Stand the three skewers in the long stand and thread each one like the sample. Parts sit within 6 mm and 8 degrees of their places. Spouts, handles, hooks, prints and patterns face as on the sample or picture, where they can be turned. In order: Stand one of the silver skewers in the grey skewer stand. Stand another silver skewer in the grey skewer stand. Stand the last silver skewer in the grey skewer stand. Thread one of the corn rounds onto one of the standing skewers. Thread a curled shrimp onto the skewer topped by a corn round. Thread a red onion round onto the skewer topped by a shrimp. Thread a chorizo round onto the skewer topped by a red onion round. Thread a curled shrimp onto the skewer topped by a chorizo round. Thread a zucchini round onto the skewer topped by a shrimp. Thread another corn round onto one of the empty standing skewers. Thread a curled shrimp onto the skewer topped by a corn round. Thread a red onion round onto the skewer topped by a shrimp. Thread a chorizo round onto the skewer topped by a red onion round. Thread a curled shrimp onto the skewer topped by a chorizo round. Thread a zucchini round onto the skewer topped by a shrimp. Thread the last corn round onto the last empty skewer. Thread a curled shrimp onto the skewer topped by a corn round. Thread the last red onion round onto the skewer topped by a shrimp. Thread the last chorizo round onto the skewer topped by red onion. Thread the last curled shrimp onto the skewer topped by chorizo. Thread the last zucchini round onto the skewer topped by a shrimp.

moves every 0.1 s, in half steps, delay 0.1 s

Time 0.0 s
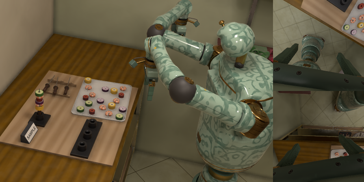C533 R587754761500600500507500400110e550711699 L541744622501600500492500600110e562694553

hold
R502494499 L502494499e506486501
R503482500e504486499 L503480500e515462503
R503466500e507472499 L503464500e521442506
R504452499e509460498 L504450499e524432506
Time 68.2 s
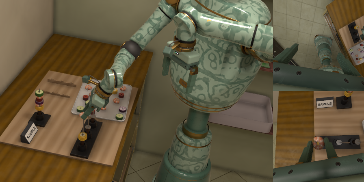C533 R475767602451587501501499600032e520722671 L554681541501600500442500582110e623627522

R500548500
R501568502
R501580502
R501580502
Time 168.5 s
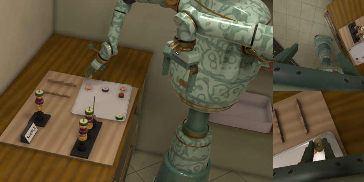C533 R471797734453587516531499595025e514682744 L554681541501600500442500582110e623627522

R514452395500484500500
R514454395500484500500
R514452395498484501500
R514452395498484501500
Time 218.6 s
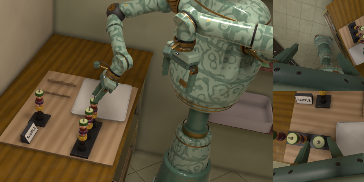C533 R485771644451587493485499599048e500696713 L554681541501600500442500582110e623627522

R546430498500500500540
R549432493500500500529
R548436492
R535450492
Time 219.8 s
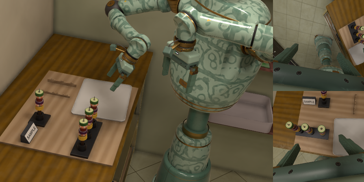C533 R500749643451587493484500599110e498692712 L554681541501600500442500582110e623627522

hold
hold
hold
hold
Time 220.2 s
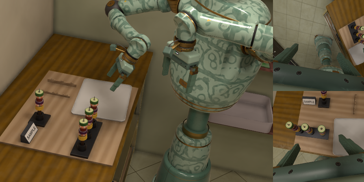C533 R500749643451587493484500599110e498692712 L554681541501600500442500582110e623627522

done
